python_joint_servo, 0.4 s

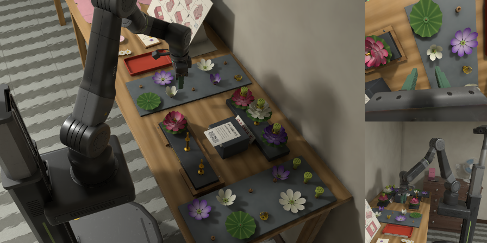R joints -40 38 92 0 50 49, 462 250 920, 0 -1 -100, 15 99 -1, 41. Torso joints 466. Base. Camera 65 -868 2060, 23 61 -76, 94 -34 0
arm.servo_j([-0.697, 0.665, 1.611, -0.007, 0.868, 0.856])
arm.gripper.move(0.041)
torso.move(0.466)
base.move(0.000, 0.000, 0.000)

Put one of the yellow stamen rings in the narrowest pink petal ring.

arm.servo_j([-0.763, 0.840, 1.332, -0.003, 0.969, 0.788])
